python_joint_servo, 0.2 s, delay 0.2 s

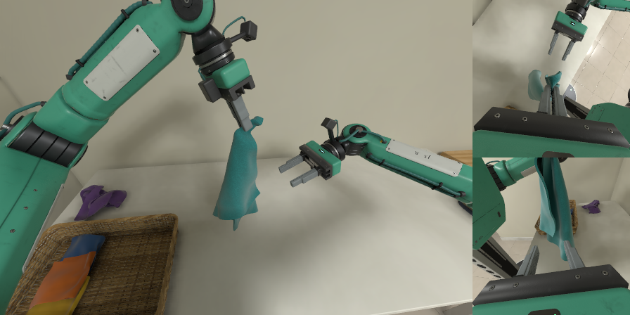R joints 79 67 -76 111 -30 65 -74, 485 -187 322, -22 90 -37, 97 24 1, 49. L joints 99 15 -57 98 105 -100 -155, 477 -57 487, 0 -40 -92, -91 -39 17, 4. Torso joints 639. Base. Head -5 36. Camera 142 -10 645, 80 -7 -59, -9 -100 0
right.servo_j([1.377, 1.167, -1.324, 1.929, -0.519, 1.137, -1.284])
right.gripper.move(0.049)
left.servo_j([1.728, 0.254, -0.987, 1.702, 1.840, -1.739, -2.700])
left.gripper.move(0.004)
torso.move(0.639)
base.move(0.000, 0.000, 0.000)
head.move(-0.088, 0.629)

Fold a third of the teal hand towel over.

right.servo_j([1.396, 1.079, -1.376, 2.010, -0.576, 0.985, -1.215])
left.servo_j([1.737, 0.260, -1.001, 1.702, 1.849, -1.727, -2.706])
left.gripper.move(0.000)
head.move(-0.086, 0.630)
